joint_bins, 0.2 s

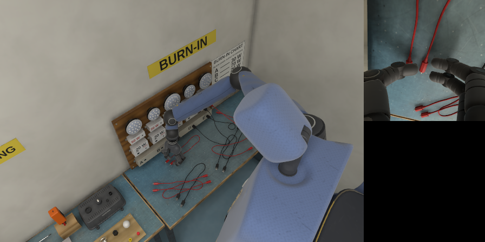R joints 70 43 -102 91 -58 -12 -51, 734 -251 23, 2 11 -99, -99 -11 -4, 22, tips 0 -23 158, 15 22 160, -15 21 160. Torso joints 920. Base. Camera 8 395 1424, 47 -50 -73, -78 -61 -8

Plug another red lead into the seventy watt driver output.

126 127 128 126 129 127 129 37 128 128 128 128 128 128 128 128 128 128 128 128 128
